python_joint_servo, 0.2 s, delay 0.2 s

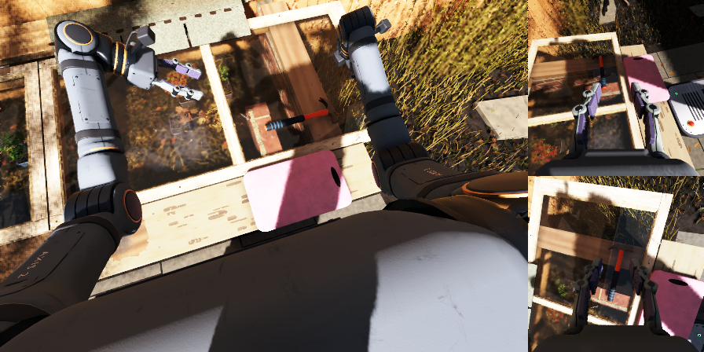R joints 27 23 80 0 -84 -105, 618 -454 760, 36 -39 -85, -93 -21 -29, 48. L joints 41 -3 68 54 -103 96, 593 12 853, -5 -80 -59, -98 15 -11, 51. Torso joints 593. Camera 111 -19 1304, 38 -12 -92, -30 -95 0
right.servo_j([0.466, 0.398, 1.403, -0.003, -1.464, -1.824])
right.gripper.move(0.048)
left.servo_j([0.718, -0.046, 1.190, 0.937, -1.804, 1.680])
left.gripper.move(0.051)
torso.move(0.593)

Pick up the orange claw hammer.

right.servo_j([0.878, 0.338, 0.884, 0.004, -1.414, -1.757])
right.gripper.move(0.046)
left.servo_j([0.865, -0.105, 1.084, 0.891, -1.887, 1.641])
